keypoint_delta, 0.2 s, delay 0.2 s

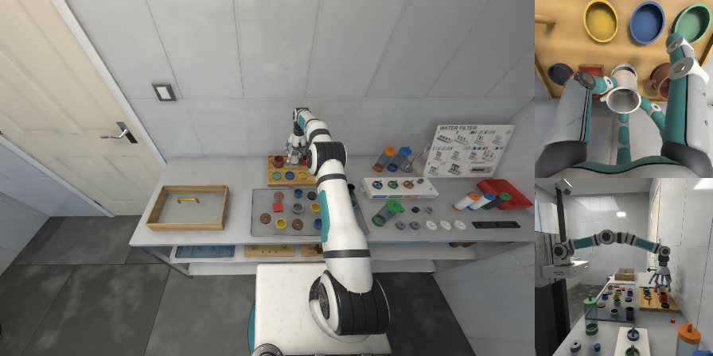R 166 720 779, 0 100 0, -62 0 78, 46, tips 0 -30 146, 89 -29 145, 18 25 146, -19 26 146, -90 -29 144. Base. Camera 820, 0 77 64, 100 0 0

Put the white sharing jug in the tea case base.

R500510499491500512510500489t500517492i500500500m492488494r509488494l500500500 B500500500
